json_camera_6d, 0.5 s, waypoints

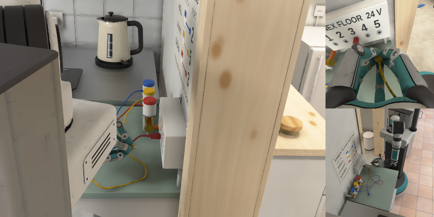R -96 103 916, 91 35 21, -37 93 5, 7, tips 0 -17 144, 11 -2 146, 6 7 143, -5 7 143, -12 0 145. Base. Camera 625, 6 -88 -46
{"arm": {"position": [-0.096, 0.103, 0.916], "rotation": [0.181, 0.119, -0.976, -0.367, 0.929, 0.045], "gripper": 0.007, "thumb": [0.000, -0.017, 0.144], "index": [0.011, -0.002, 0.146], "middle": [0.006, 0.007, 0.143], "ring": [-0.005, 0.007, 0.143], "little": [-0.012, 0.000, 0.145]}, "base": [0.000, 0.000, 0.000]}

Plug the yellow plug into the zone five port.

{"arm": {"position": [-0.051, 0.115, 0.913], "rotation": [0.029, 0.274, -0.961, -0.249, 0.933, 0.258], "gripper": 0.025, "thumb": [0.000, 0.010, 0.124], "index": [-0.029, 0.009, 0.107], "middle": [-0.015, -0.021, 0.110], "ring": [0.015, -0.021, 0.110], "little": [0.026, 0.008, 0.109]}, "base": [0.000, 0.000, 0.000]}
